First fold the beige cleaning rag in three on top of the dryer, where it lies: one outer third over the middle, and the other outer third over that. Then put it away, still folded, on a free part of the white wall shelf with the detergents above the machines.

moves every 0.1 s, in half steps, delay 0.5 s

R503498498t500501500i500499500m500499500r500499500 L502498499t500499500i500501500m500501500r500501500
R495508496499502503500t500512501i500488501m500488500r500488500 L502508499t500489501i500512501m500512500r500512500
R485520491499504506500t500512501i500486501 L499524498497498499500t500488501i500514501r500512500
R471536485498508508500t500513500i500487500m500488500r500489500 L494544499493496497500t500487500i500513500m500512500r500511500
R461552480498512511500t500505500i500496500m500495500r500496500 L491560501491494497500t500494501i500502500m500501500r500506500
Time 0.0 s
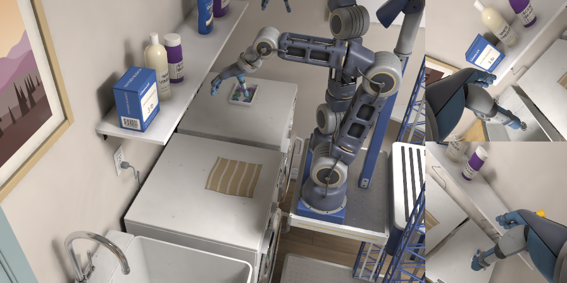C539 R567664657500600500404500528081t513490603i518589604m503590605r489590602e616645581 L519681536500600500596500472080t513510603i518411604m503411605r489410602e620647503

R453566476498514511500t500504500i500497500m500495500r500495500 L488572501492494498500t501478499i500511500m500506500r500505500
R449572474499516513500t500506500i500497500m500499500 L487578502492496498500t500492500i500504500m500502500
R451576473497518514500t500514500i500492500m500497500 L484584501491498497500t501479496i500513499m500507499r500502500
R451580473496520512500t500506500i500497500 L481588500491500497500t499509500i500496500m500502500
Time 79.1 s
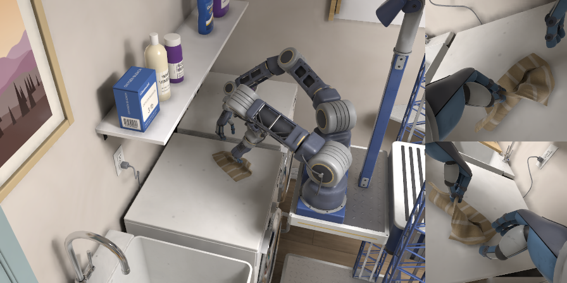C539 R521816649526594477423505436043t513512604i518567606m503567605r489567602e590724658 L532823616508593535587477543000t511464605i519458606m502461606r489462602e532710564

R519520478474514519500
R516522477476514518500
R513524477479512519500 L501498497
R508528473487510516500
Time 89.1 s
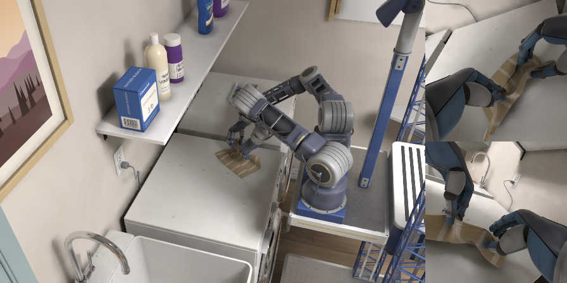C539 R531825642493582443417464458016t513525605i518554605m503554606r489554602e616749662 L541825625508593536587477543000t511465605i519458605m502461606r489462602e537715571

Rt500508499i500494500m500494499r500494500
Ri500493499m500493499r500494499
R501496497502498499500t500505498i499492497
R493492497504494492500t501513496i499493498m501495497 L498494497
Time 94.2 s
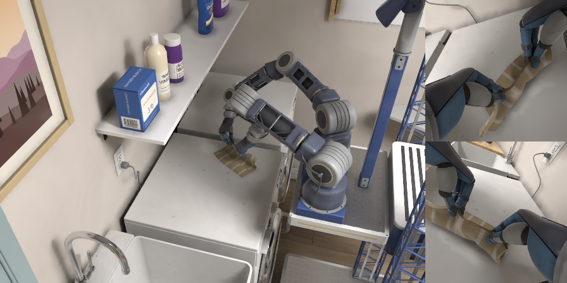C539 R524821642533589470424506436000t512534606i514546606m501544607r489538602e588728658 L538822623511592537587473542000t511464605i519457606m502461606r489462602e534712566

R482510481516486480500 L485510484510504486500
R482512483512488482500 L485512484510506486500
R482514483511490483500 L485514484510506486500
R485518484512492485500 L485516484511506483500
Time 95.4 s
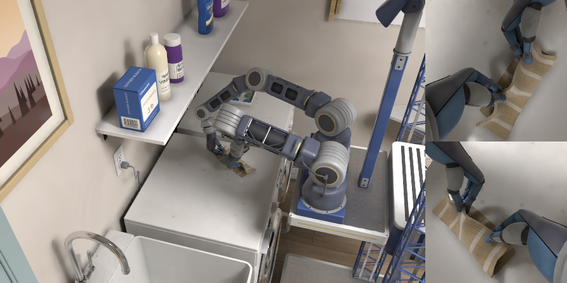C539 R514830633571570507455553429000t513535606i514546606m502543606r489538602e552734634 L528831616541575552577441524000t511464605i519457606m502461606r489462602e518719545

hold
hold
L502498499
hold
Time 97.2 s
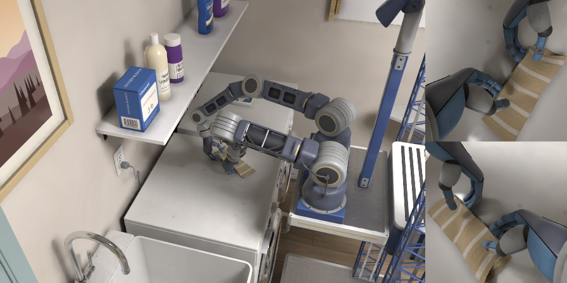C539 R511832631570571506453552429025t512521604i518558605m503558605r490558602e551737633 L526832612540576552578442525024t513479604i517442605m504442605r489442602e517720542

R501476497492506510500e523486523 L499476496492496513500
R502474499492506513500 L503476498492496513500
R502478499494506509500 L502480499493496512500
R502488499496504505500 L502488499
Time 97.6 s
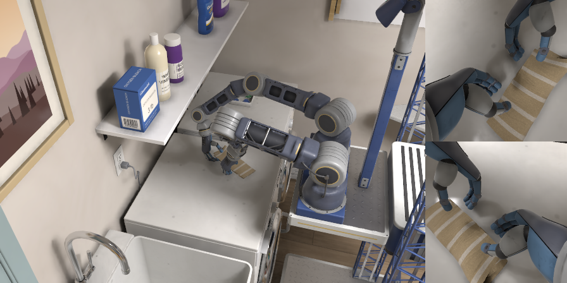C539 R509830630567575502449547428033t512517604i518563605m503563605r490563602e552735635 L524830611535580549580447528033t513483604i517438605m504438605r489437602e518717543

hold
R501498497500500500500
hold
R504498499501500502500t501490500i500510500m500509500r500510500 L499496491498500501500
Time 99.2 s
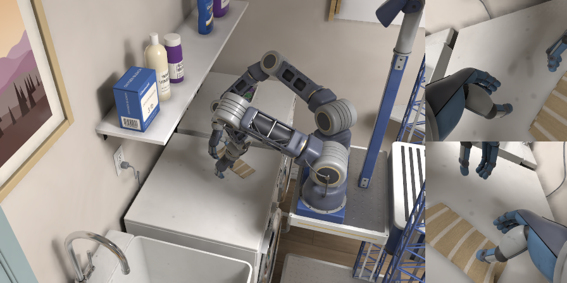C539 R515826628534594494428522434059t513504604i518575605m503575605r490575602e575720651 L515818588519592534587468538040t512487604i517434605m504435605r489434602e521698536

R524520493500500522500 L470484436486502512500
R518518495500500514500 L475488447488502510500
R512512497501500509500 L481492460490502507500
R506508498 L488494474
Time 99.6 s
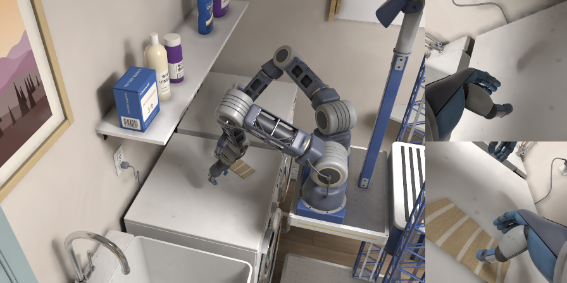C539 R522829627512599496424506435059t513504604i518575605m503575605r490575602e590722658 L508813573513597523589479539040t512487604i517434605m504435605r489434602e523692529

L495496489498500501500
hold
hold
R503492505
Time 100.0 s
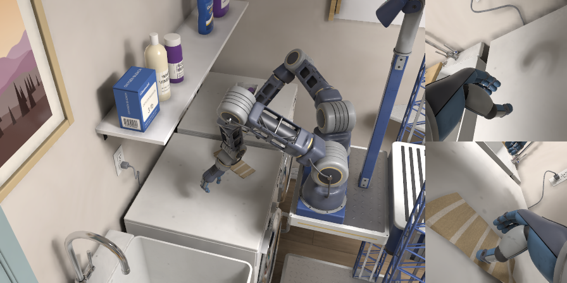C539 R526833626497600497424495435059t513504604i518575605m503575605r490575602e599729661 L500810559505599512592490539040t512487604i517434605m504435605r489434602e524688526

R504484514
R505482530498500497500
R506484542498500494500
R507488551498500494500
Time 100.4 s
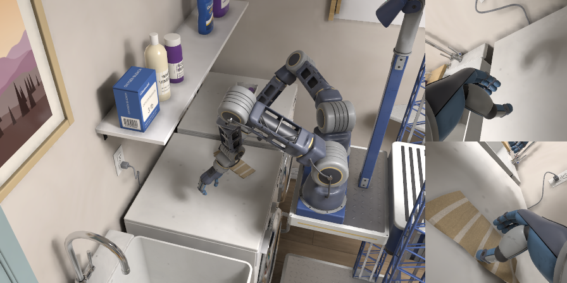C539 R527834626496600497424495435059t513504604i518575605m503575605r490575602e599729661 L499810557505599511592491539040t512487604i517434605m504435605r489434602e524688526

R506492553498500494500
R505500547500500493500
R503506537500498493500
R504512524
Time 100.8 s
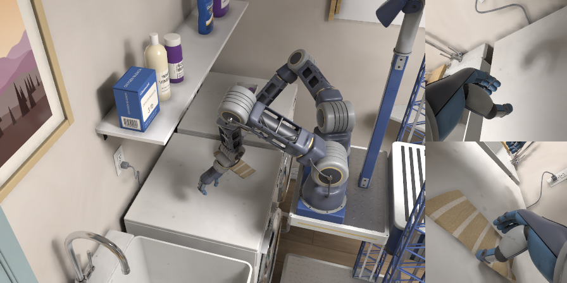C539 R527831632499600496424496435059t513504604i518575605m503575605r490575602e602728662 L499810557505599512592491539040t512487604i517434605m504435605r489434602e524688526

R503516515
R501518509
R500516507
R502510506
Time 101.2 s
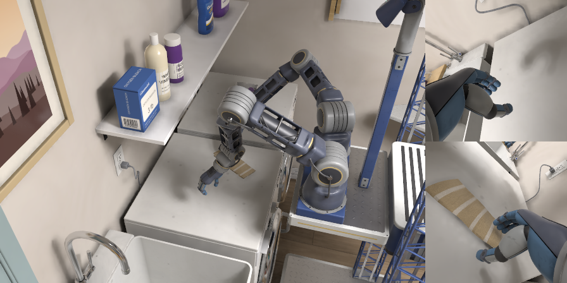C539 R528831643504600495424500435059t513504604i518575605m503575605r490575602e604730662 L499810557505599512592491539040t512487604i517434605m504435605r489434602e524688526

R501508504
R501506502
R500502500
hold
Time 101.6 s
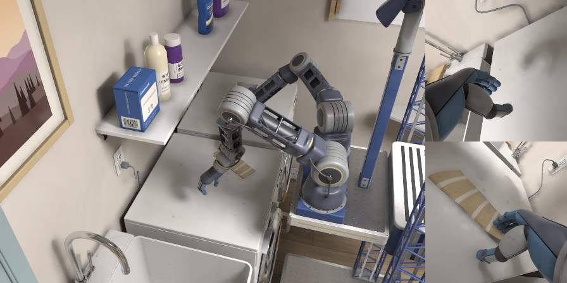C539 R528835645505600495425500434059t513504604i518575605m503575605r490575602e603734662 L499810557505599512592491539040t512487604i517434605m504435605r489434602e524688526

hold
hold
R502492499
R502482496
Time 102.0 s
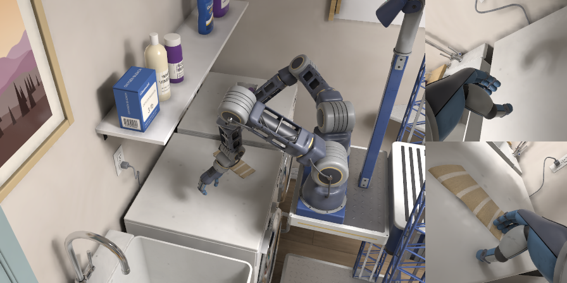C539 R528837646505600495424500434059t513504604i518575605m503575605r490575602e603735662 L499810557505599512592491539040t512487604i517434605m504435605r489434602e524688526

R501476490
R501474483501502502500
R500476471501502504500
R500482460502500506500
R496492447502500506500
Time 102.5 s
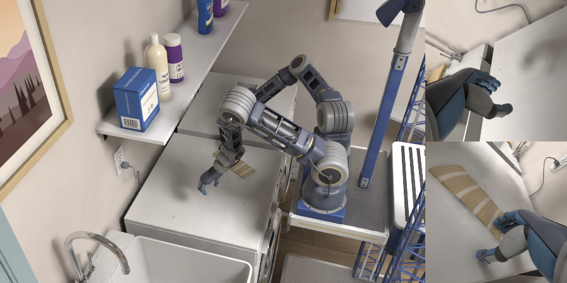C539 R528835646504600495425500434059t513504604i518575605m503575605r490575602e603734662 L499810557505599512592491539040t512487604i517434605m504435605r489434602e524688526

R495500441502500506500
R497506445500500507500
R500510452500500507500
R501514466
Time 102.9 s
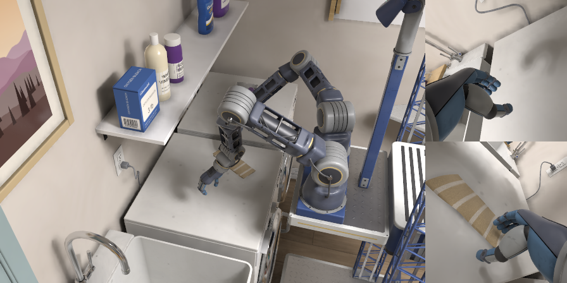C539 R528831640502600496424499435059t513504604i518575605m503575605r490575602e604729662 L499810557505599512592491539040t512487604i517434605m504435605r489434602e524688526

R502512477
R502506489
hold
hold
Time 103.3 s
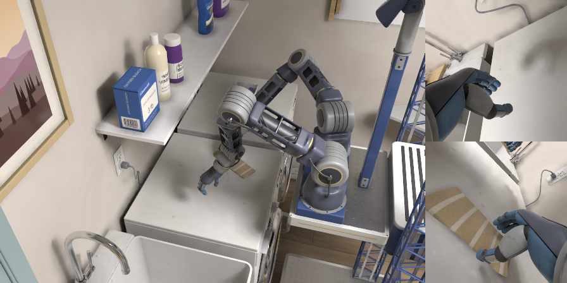C539 R527832629497600496424495435059t513504604i518575605m503575605r490575602e601728662 L499810557505599512592491539040t512487604i517434605m504435605r489434602e524688526

hold
hold
R502500499
R501506497
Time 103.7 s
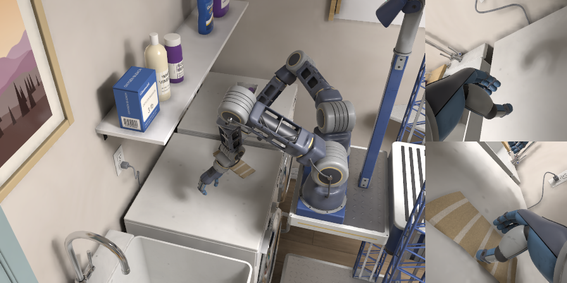C539 R527834626496600496424495435059t513504604i518575605m503575605r490575602e600729661 L499810557505599512592491539040t512487604i517434605m504435605r489434602e524688526

R501514497
R502516499
R502514499
R502510499
hold
Rt499501501 L502500499
Rt499503500i500498500r500496500
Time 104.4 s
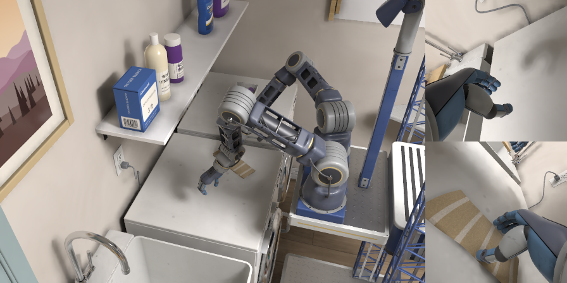C539 R526836626496600496424495435059t513504604i518575605m503575605r490575602e599732662 L499810557505599512592491539040t512487604i517434605m504435605r489434602e524688526

R504504499t500508500i500495500m500498500r500493500
Rt499506500m500495500r500496500
Rt500502500i500498500m500498500r500497500
Rt500511500i500494500m500497500r500496500
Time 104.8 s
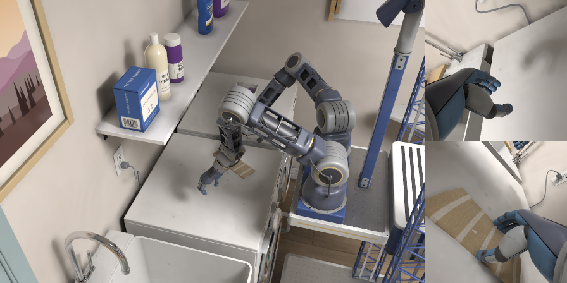C539 R526837626497600497424496435059t513503604i518575605m503575605r490575602e598732661 L500810557505599512592491539040t512487604i517434605m504435605r489434602e524688526

R502502499t501521499i500489500m500496500
R502502499499500503500t501527497i499487499m500494499
R502504499t501524495i499488498m500492499r500496500
Rt501515496i500490498m500492499r500493500
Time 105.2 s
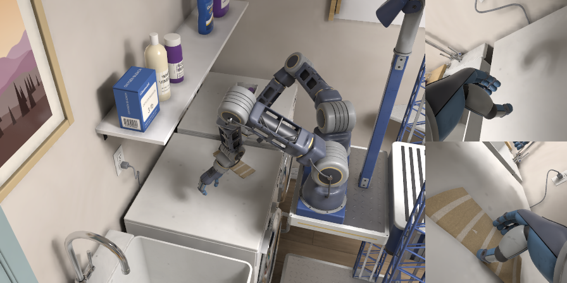C539 R527837626497600497424496435054t513505604i518571605m503572605r490570602e598731661 L500810557505599512592491539040t512487604i517434605m504435605r489434602e524688526

Rt500504499i500493499m500493500r500492500
R502504499t499498501i500497500m500495500r500493500
Rt499496502i500500501r500495500
Rt499496502i500501501
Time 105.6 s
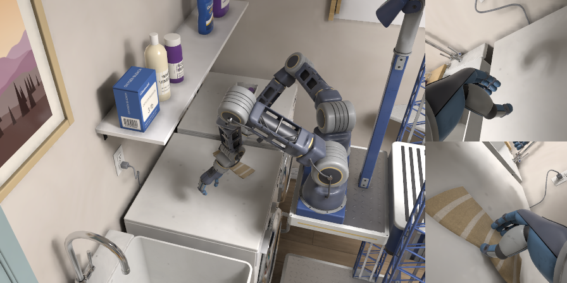C539 R526837626496600497424495435028t513524603i517561605m503568605r490566602e599732661 L499810557505599512592491539040t512487604i517434605m504435605r489434602e524688526

Rt499496501i500502501r500498500
Rt499496501m500497500
Rt499495501i500503501r500501500
R506504501t499492502i500506501m500498500r500505500
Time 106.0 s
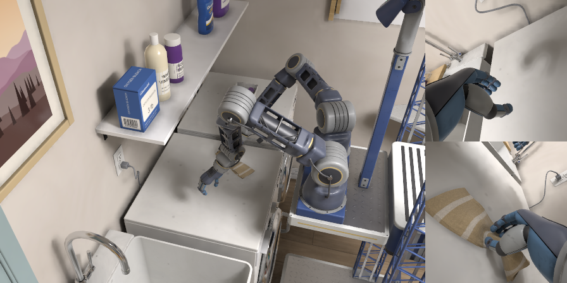C539 R526837626496600497424494435018t514528602i517554604m503564605r490557602e599733662 L500810557505599512592491539040t512487604i517434605m504435605r489434602e524688526

Rt499491502i500507501m500499500r500507500
Rt499491502i501507501
Rt499490501i501506500
Rt499494501i500501500m500496500r500498500
R503504501t499497501m500499500r500495500
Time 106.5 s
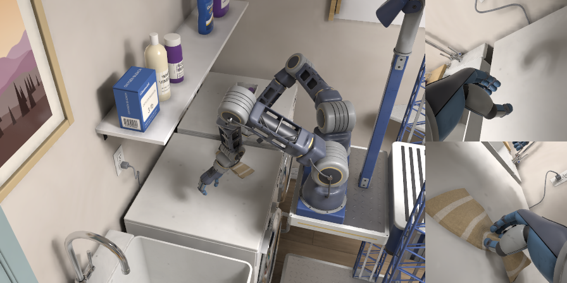C539 R526837626496600497424495435021t514526603i517555605m503563605r490557602e599733662 L500810557505599512592491539040t512487604i517434605m504435605r489434602e524688526

Rt500507499i500494499m500498499
Rt501515496i500490498m501496498
Rt501519494i500488498m501494499
Rt501516494i500491498r500498500
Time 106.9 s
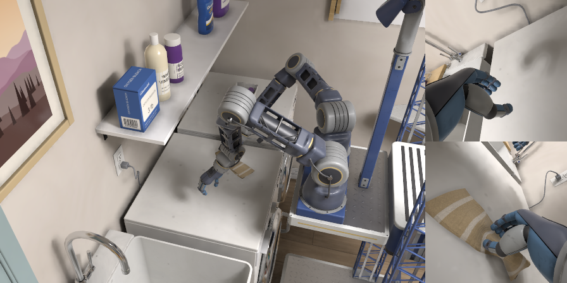C539 R526837626496600497424495435026t513523603i518561605m503562605r490562602e599732661 L500810557505599512592491539040t512487604i517434605m504435605r489434602e524688526

Rt501512496i500492498m500495499r500497500
R504504499t500505499m500496499r500497500
Rt499499502i500499500m500497500r500497500
Rt499495503i500500501m500498501r500497500
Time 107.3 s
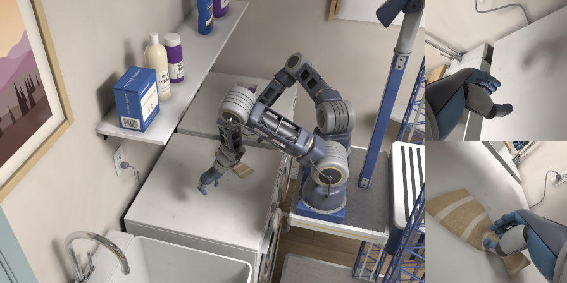C539 R526837626496600497424495435016t514530602i518555604m503560604r490557602e599732661 L500810557505599512592491539040t512487604i517434605m504435605r489434602e524688526

Rt499497502r500497500
R504504499t499499500i500499500m500497500r500497500
R504506499t500502500i500498500m500497500
Rt501509496i499494498m500495499r500498500
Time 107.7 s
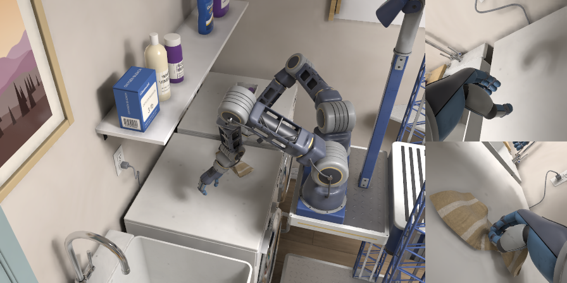C539 R526838626496600497424494435000t514541599i518549603m504556603r490554602e599733662 L500810557505599512592491539040t512487604i517434605m504435605r489434602e524688526

R504504499t501510496m500495499
Rt501510495i500493498m500494499r500498500
Rt501509496
Rt501509496r500498500
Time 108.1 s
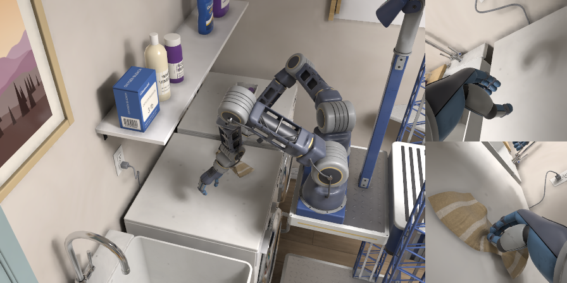C539 R526837626495600497424494435001t514538601i518548603m504555604r490551602e599733662 L500810557505599512592491539040t512487604i517434605m504435605r489434602e524688526

Rt501510496i499492497m500496499
Rr500498500
Ri499491497
Rt502510495m500498500r500498500
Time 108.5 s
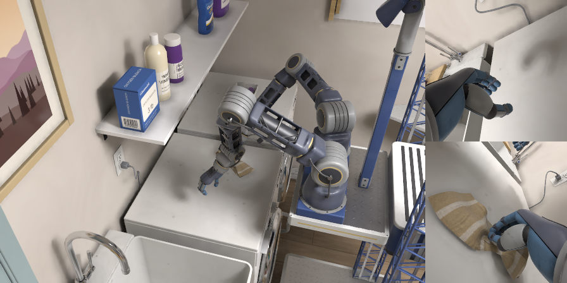C539 R526837626495600497424494435000t514541600i518547604m503552604r490549602e599733662 L500810557505599512592491539040t512487604i517434605m504435605r489434602e524688526

Rt502511495
R503506501r500498500
Ri500490496m500498499
hold
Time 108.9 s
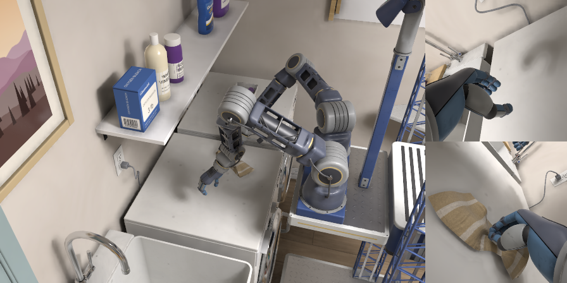C539 R526837626496600497424494435000t513541600i517547604m503548603r490548602e599733662 L500810557505599512592491539040t512487604i517434605m504435605r489434602e524688526

hold
hold
hold
hold
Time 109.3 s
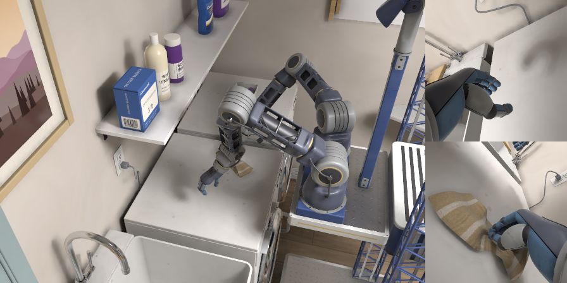C539 R526837626496600497424494435000t513542601i517547604m503548603r489547603e599733662 L500810557505599512592491539040t512487604i517434605m504435605r489434602e524688526

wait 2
R504504499i499491497
Rt502509496m500499500
Rt501507497i499492497
Rt500499501i499497499m500500501r500502500
Rt500488503i500504500m500504501r500506500
Rt500485503i500506501m500506501r500507500
Rt499484503i500507501m500506502
R503502498t499485502i500507501m500506502
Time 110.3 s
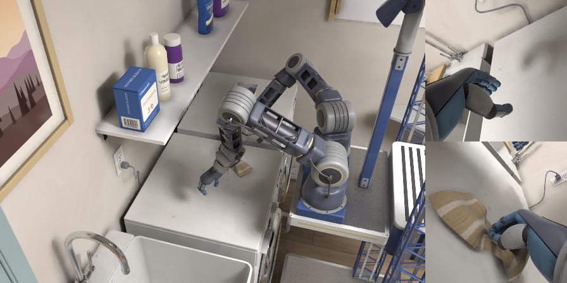C539 R526837626496600497424494435000t513542601i518547605m503547604r490546603e599733662 L500810557505599512592491539040t512487604i517434605m504435605r489434602e524688526

Rt500485502i500506501m500505502
Rt501487502i500504501
Rt501485502i500505501m500507502r500503500
Rt501486502i500505501m500507502
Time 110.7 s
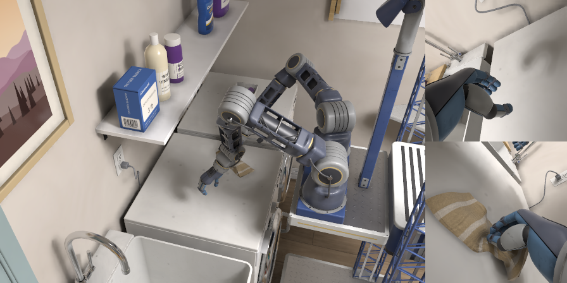C539 R526837626496600497424495435004t513534603i518549604m503550604r490552602e599733662 L500810557505599512592491539040t512487604i517434605m504435605r489434602e524688526

Rt502483501i500507500m500510501r500505500
Rt502484501i500503499m500509500
Rt502486501i500499499
Rt501495501m500499500r500498500
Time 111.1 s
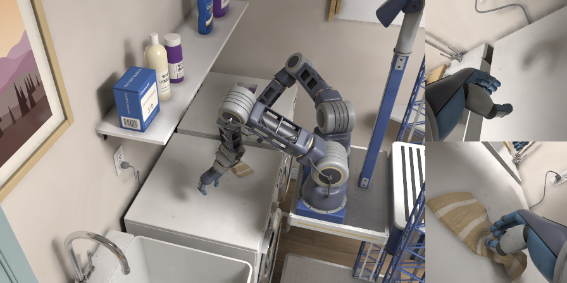C539 R526837626496600497424495435016t512526603i518556606m504553605r489554602e599732661 L500810557505599512592491539040t512487604i517434605m504435605r489434602e524688526

R506504501t501511499i500493499m500494499r500496500
Rt501521496i500490498m500491498
Rt502524493i499489497m500492497
Rt501518494m500494498r500498500
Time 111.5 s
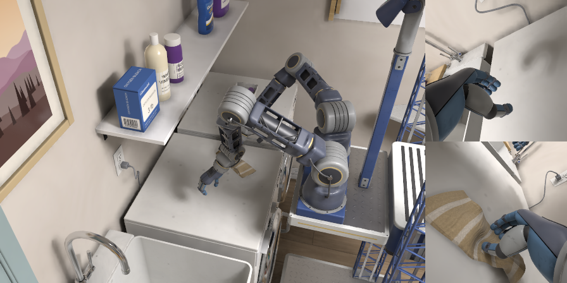C539 R526837626496600497424495435033t513516604i518560605m504563606r489558602e599732661 L500810557505599512592491539040t512487604i517434605m504435605r489434602e524688526

R503504498t501510497i500496499m500496499r500499500
R502504499t499496502i501503501m500501501r500503500
Rt499486504i501509502m500505502r500507500
R502504499t498482504i500511502m500507502r500507500
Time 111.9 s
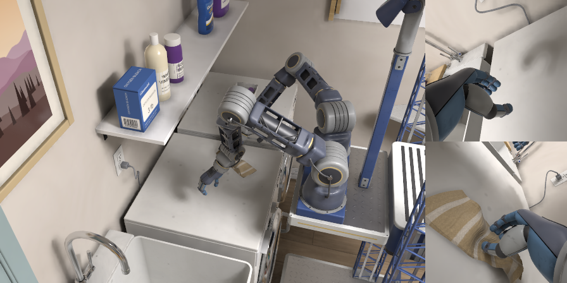C539 R526837626496600497424495435012t514530602i517552604m504557604r489555602e599732661 L500810557505599512592491539040t512487604i517434605m504435605r489434602e524688526

R503504501t498481504
Rt498481503
Rt499482502
Rt499482502
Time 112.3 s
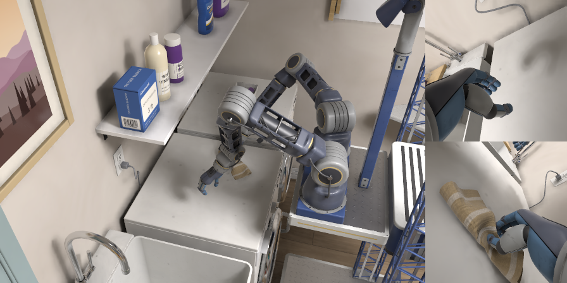C539 R526837626496600497424495435006t514534601i518551603m504555603r489555602e599733662 L500810557505599512592491539040t512487604i517434605m504435605r489434602e524688526

Rt499484502
Rt499485501
Rt500487501
Rt500488501
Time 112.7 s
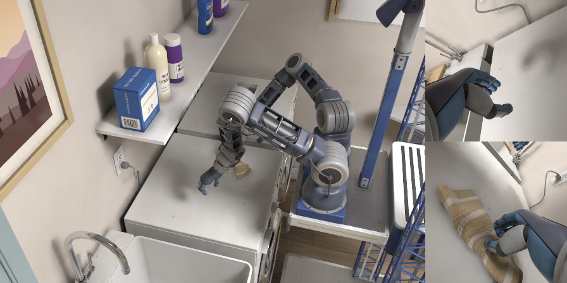C539 R526837626496600497424495435026t513522603i517561605m503561605r489561603e599732661 L500810557505599512592491539040t512487604i517434605m504435605r489434602e524688526

hold
R503496501t500491501
R506494501t501492501
R504488499497498502500t501494500i500503500m500502500r500503500
